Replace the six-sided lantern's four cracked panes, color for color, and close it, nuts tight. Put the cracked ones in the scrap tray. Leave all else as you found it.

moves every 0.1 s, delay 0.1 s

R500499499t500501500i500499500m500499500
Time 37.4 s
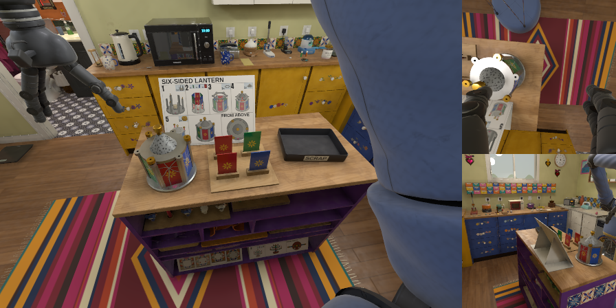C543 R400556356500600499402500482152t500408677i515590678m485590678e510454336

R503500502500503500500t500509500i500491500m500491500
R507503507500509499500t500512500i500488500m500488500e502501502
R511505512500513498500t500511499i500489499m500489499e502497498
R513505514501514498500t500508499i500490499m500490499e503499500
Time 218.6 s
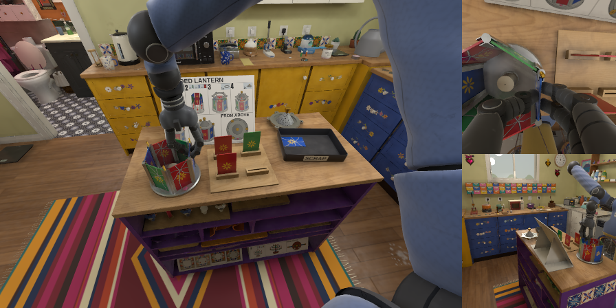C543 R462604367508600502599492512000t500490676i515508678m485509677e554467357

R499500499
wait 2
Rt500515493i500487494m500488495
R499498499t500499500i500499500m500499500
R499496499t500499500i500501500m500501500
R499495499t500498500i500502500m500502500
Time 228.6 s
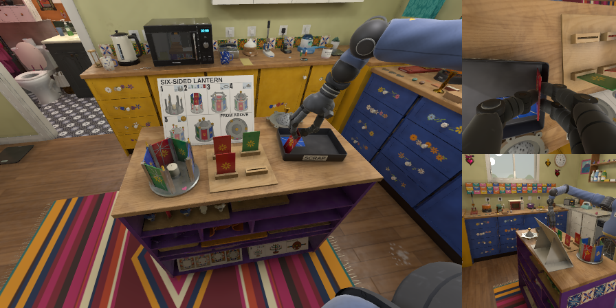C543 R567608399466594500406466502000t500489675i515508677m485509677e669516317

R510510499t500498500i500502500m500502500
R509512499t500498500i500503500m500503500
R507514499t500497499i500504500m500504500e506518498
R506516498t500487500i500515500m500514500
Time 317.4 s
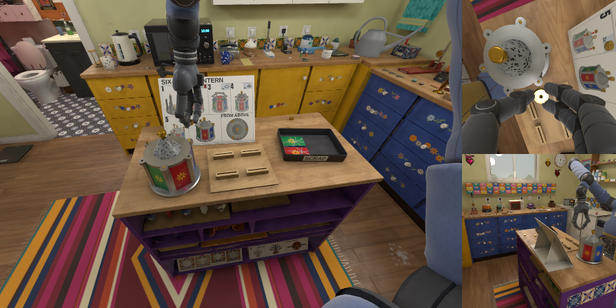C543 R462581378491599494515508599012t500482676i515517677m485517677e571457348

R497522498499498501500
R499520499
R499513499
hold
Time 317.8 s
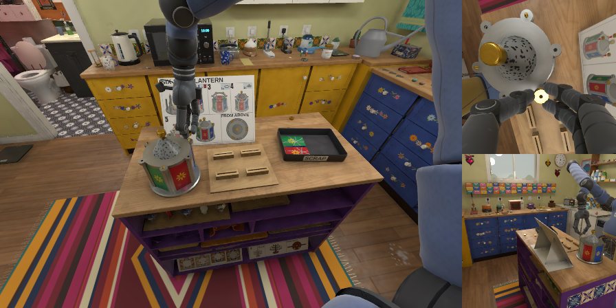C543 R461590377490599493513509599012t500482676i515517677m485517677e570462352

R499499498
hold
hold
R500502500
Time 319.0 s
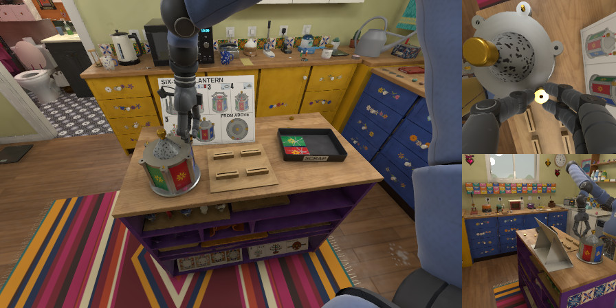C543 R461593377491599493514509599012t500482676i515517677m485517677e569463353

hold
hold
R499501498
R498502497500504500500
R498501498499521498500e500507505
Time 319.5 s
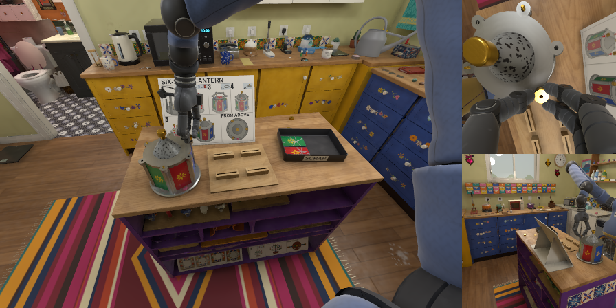C543 R461594377490599493515508599012t500482676i515517677m485516677e569464354

R498501498496538497500t500507497i500494498
R498501498495546497500e505515510
R498500498496548497500m500494499
R498500498496548497500t500508496
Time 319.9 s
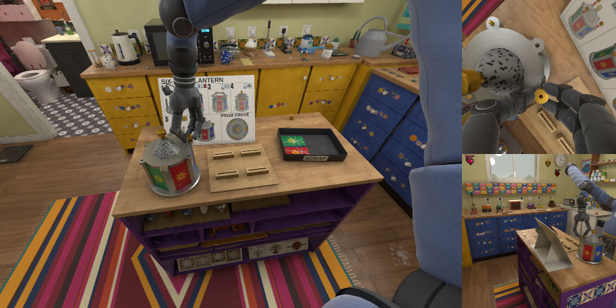C543 R461593377491599494566511574012t500482676i515517677m485517677e570468357

R498500498495548497500t500509496i500494498m500494498
R498501499495548497500e502515510
R498500499496548497500
R499500498496548497500t500510496i500493498m500494498
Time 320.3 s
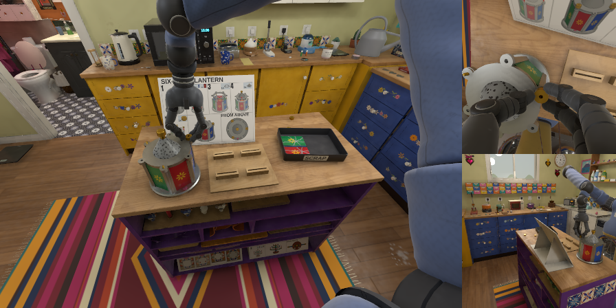C543 R460593378491599494599510510012t500482676i515516677m485516677e572474360

R499500499495548497500m500493498e503516510
R499500499495548497500
R499500498496547497500
R499500498496547497500e501514508
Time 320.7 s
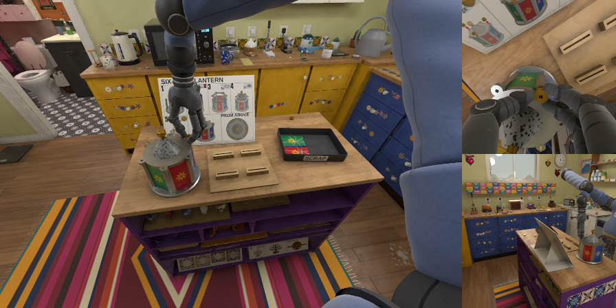C543 R460594378492599494580503441011t500482676i515516676m485516677e573480364

R499501498495548497500
R499500498495548497500t500509496i500495499m500494498
R500500498496548497500e502514507
R500500498496548497500
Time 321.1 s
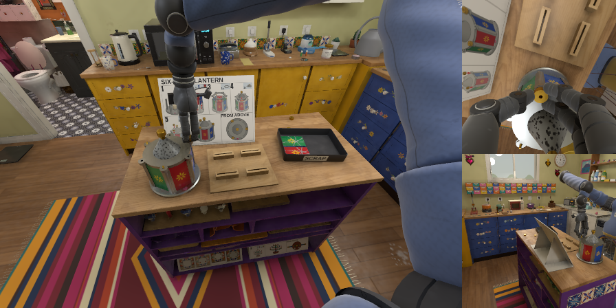C543 R461594379492599494520496402011t500482675i515516677m485516678e574486367

R500500498495547497500e502514506
R500501498495548497500
R500500497495548497500
R499500497495548497500t500510497i500493498m500493497e502513506
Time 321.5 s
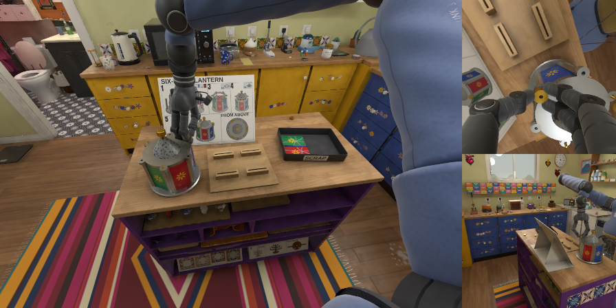C543 R461593379492599493449490414011t500482675i515516677m485516678e576491369

R499501497496548497500
R499500496496547497500
R499500497495547497500e502512505
R499500497495546497500
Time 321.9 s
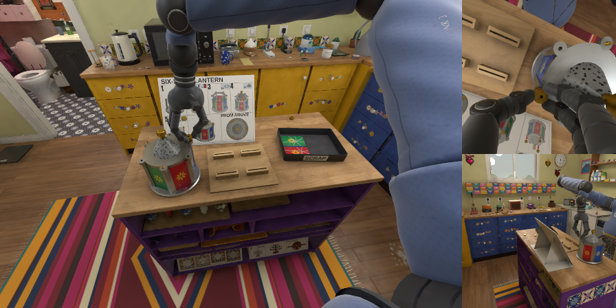C543 R462594378492599493405490471011t500482675i515516677m485516677e576495371

R499500496496545497500t500508497i500494498m500494498e502511504
R498500496496543497500m500495498e501498499
R498500497496543498500t500507498i500495498e501495498
R498500497496544498500
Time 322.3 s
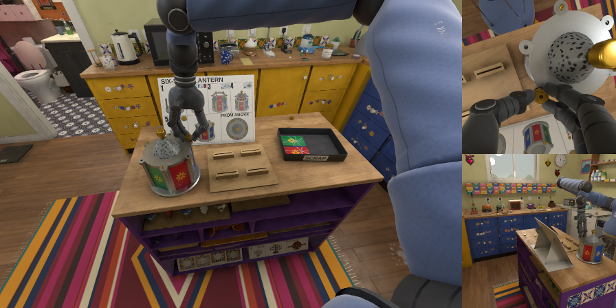C543 R462594378492599493408495538011t500483675i515517678m485516677e576495371

R498500497496545497500e502513505
R498500497496534498500
hold
R499500498500503500500
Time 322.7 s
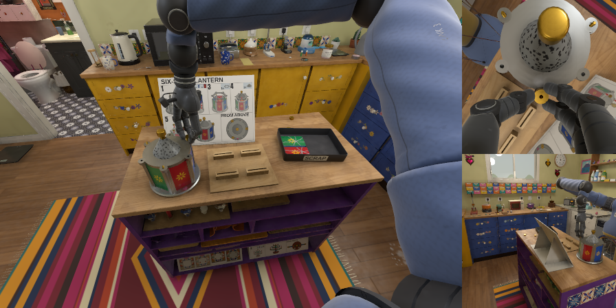C543 R462594377491599492441501581011t500483676i515517678m485516677e577499372

hold
Rt500506498i500495498m500496499
Rt500503499i500498499m500498499e500497499
R498499498t500499500i500501500m500499500e500491496
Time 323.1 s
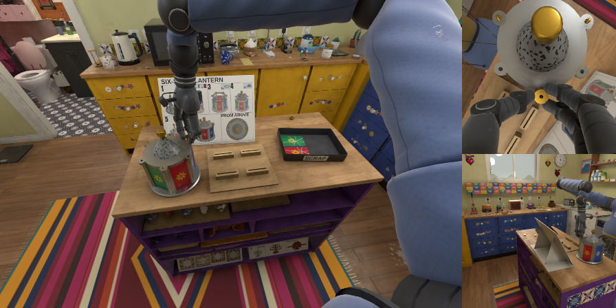C543 R462594377491599493441500581012t500483676i515517678m485517677e577497372

R498497498500490501500t500498500i500501500m500501500e499482492
R499495499502475502500t500497500i500503500m500503500
R499494499503466502500t500496500i500504500m500504500e499487494
R499493500503461502500t500495500i500505500m500505500e499487494
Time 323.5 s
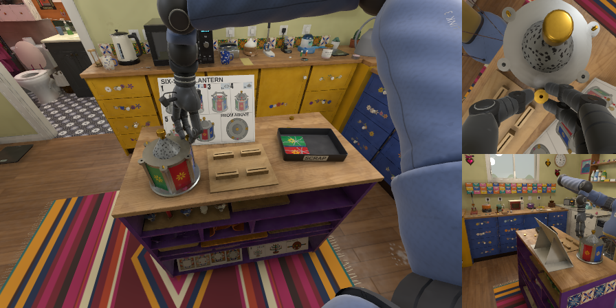C543 R462593377491599492423498564017t500480676i515520678m485519677e576490369

R499492500504457503500m500505500e499487494
R500492500504455503500t500497501m500503501e499487494
R500495500504454503500e498488494
R499498500504454503500i500501500e497490495
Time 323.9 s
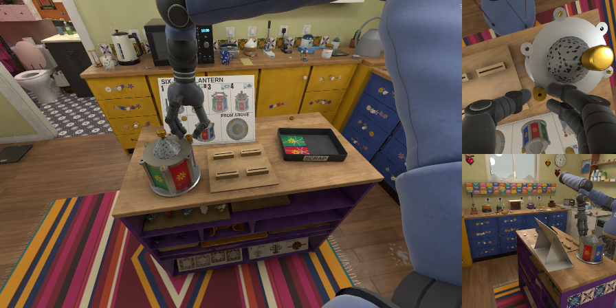C543 R462590378492599492400492502027t500475676i515524678m485524678e575484366

R498499500505453503500
R498499500505453503500e497489494
R499499499504453503500
R499499499504453503500e497489494
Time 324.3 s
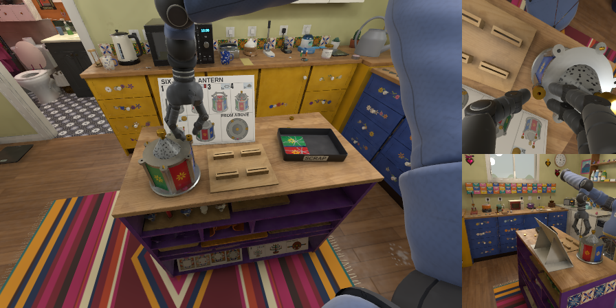C543 R462590378492599493425489435028t500474677i515525678m485525678e574478363

R498498500505453503500e497493496
R498498499505455503500
R498499499504457503500
R498499499504456503500
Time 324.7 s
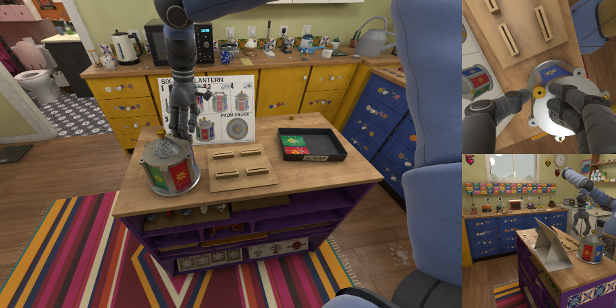C543 R461590379492599494487493401028t500474677i515525678m485524678e573474361

R498499498504454503500e496489494
R498498498504453503500
R499498498505453503500
R499499498505453503500e496488492
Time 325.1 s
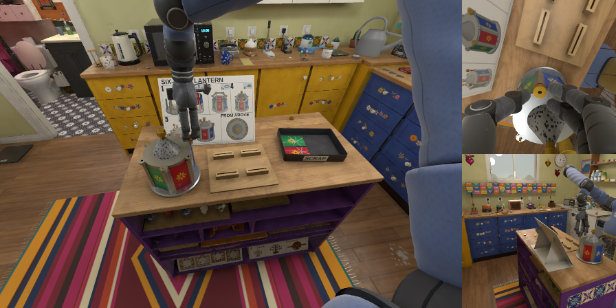C543 R461590378492599494555499417028t500474677i515525678m485524678e571469357

R499499498504453503500
R498498498504452503500
R499499497505452503500e496488491
R499499498505452504500
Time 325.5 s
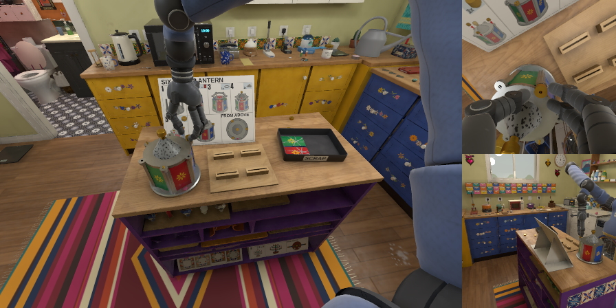C543 R460590378492599494597507476028t500474677i515525678m485524678e568463353

R499498498504453504500e496488490
R500498498504453503500
R500499497504453503500
R500502498504452503500
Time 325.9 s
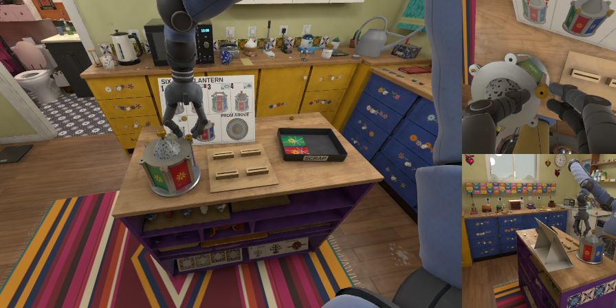C543 R460590377491599494587511548028t500474677i515525678m485524678e566457348

R500505499505452503500e492491492
R500506498505452503500e490490492
R500506498504453503500e490491493
R501505498503464503500
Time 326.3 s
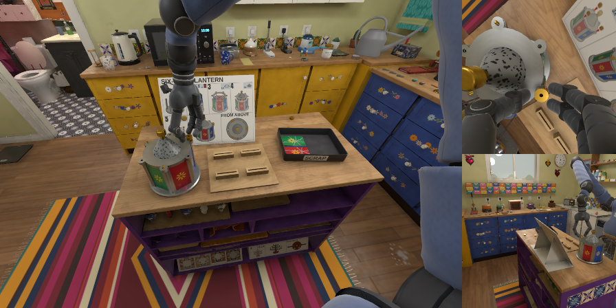C543 R461593377491599493530509595028t500474677i515525678m485524678e561452344

R500502499502484501500
R500499499
R499498499500500500500
hold
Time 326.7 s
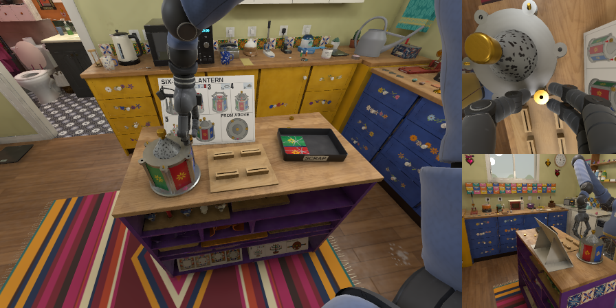C543 R461594377491599493507507599028t500474677i515525678m485524678e561451343

hold
Rt500505500i500495500m500495500
hold
Rt500505500i500495500m500495500
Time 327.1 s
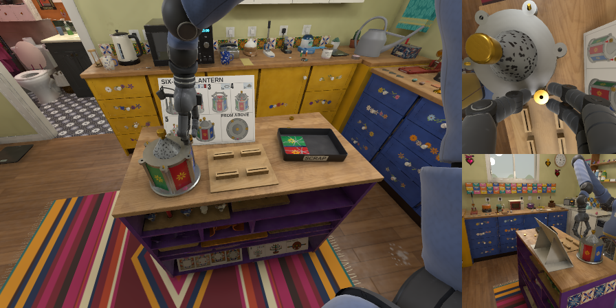C543 R461594377491599493507508599021t500478677i515521678m485521678e561451343

R499499499500504500500t500501500i500499500m500499500
R499499499498521499500t500506498i500496499m500495499
R498499499496538497500t500511496i500492497m500491497
R498499499496546497500t500514494i500490496m500489496e507514513
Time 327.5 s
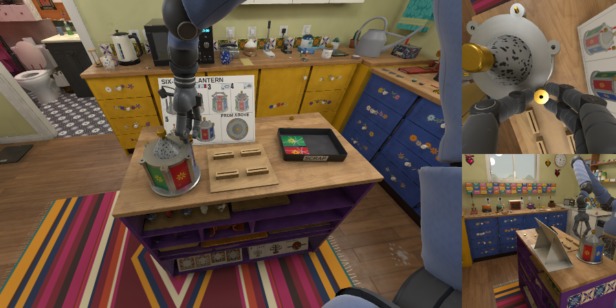C543 R461594377491599493538510592014t500482676i515518678m485519678e563454346

R498499499496548497500t500510495i500493497m500491496
R498498499496548497500t500511496i500493498m500491497
R498498500496547497500e506515511
R499498500496548497500t500511496i500492498m500490497
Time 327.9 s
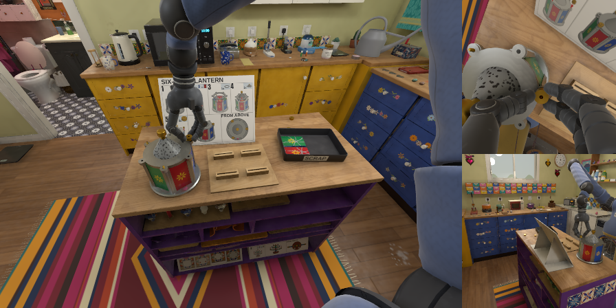C543 R460594378490599494590511542012t500483676i515517677m485518678e566460351

R499499499495548497500e505515511
R499499499495548497500t500510496i500494498m500492497
R499499499496547497500t500509497m500493498
R500499499496548497500t500508497i500495499m500494498e504515511
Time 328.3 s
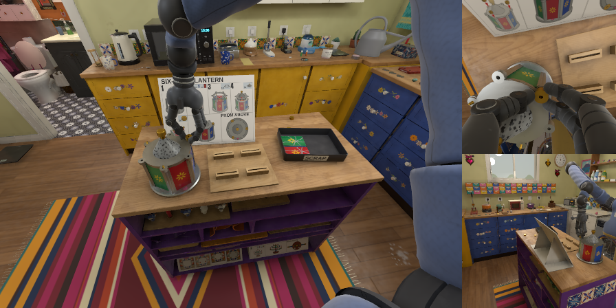C543 R460594378491599494595507469012t500482676i515517677m485517678e569466355

R500499499495548497500t500507497i500496499
R500499499495547497500m500495498
R500499499495547496500t500506498i500497499m500496498e502515510
R500499498495548496500
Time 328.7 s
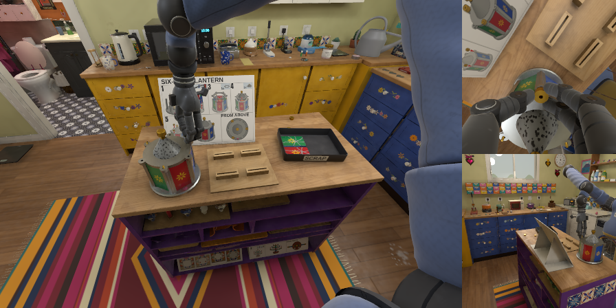C543 R461594379492599494549499413012t500482676i515517677m485517678e571473359

R500500498496548497500e503514509
R500500498496547497500
R500499497495548497500
R500500497495548497500e504516508
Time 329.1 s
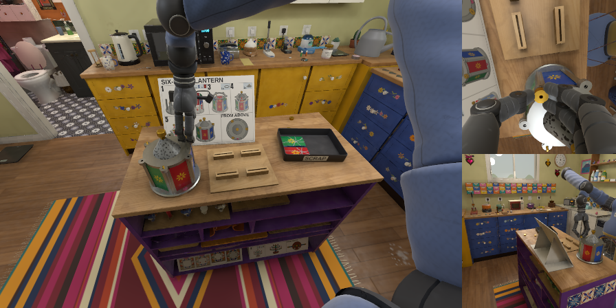C543 R461594379492599494477492403012t500482676i515517677m485517678e573479363

R500500497495548497500
R499499497495547497500e503515508
R499500497495546497500
R499500497496546497500e502514507
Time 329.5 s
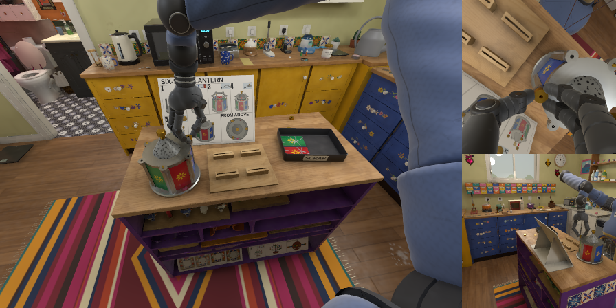C543 R462594378492599493418489444012t500482676i515517677m485517678e575484366

R499499497496546497500
R498499497495546497500e503513506
R498500497495546497500
R498500497496545497500t500507498i500496499
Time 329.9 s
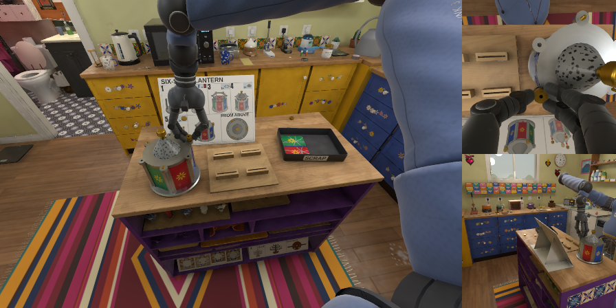C543 R462594378492599493401493513012t500482676i515517678m485517677e576489368

R498499497496545497500e503513506
R498500497496545497500
R497499497496545498500e503512505
R498499498497532498500
